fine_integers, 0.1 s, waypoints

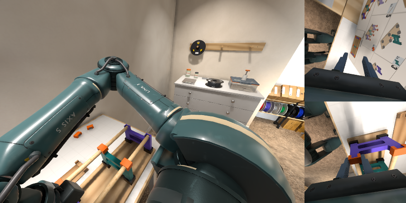R 247 -63 128, 0 -24 -97, 100 2 -1, 34. L 319 301 227, 0 0 -100, 97 26 0, 45. Base. Head -60 29. Camera 75 -78 467, 44 -75 -49, -86 -50 0
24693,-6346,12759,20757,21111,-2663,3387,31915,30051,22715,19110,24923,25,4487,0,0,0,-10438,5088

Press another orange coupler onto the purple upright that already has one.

24693,-6346,12358,20800,21163,-2609,4487,31891,29995,22664,19108,24925,22,4487,-16,11,1,-10422,5089
